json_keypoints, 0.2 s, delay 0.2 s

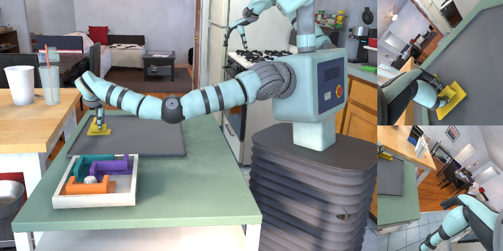R 340 47 1192, 0 0 -100, 100 0 0, 81, tips 13 -10 103, 18 89 104, 3 90 105. L 560 550 915, 0 0 -100, -79 62 0, 10, tips 13 -27 104, 18 -50 105, 4 -50 105. Base. Camera -474 1172 1345, 64 -68 -34, -72 -69 2
{"right": {"points": [339.9, 47.3, 1311.8, 289.2, 47.0, 1191.9, 389.8, 47.1, 1191.6], "thumb": [12.6, -10.3, 103.3], "index": [17.8, 89.0, 104.3], "middle": [3.4, 89.6, 105.3]}, "left": {"points": [560.3, 549.9, 1034.6, 548.5, 559.2, 914.6, 572.2, 540.6, 914.6], "thumb": [12.9, -27.5, 104.3], "index": [17.6, -50.2, 104.9], "middle": [3.5, -50.2, 105.3]}, "base": [0.0, 0.0, 0.000]}

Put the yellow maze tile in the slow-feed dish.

{"right": {"points": [339.7, 47.4, 1311.8, 289.1, 47.1, 1191.9, 389.7, 47.2, 1191.7]}, "left": {"points": [560.7, 549.5, 1036.3, 552.9, 555.6, 916.3, 568.6, 543.2, 916.3], "thumb": [13.7, -39.7, 100.7], "index": [16.8, -43.2, 103.0], "middle": [3.6, -46.5, 103.7]}}
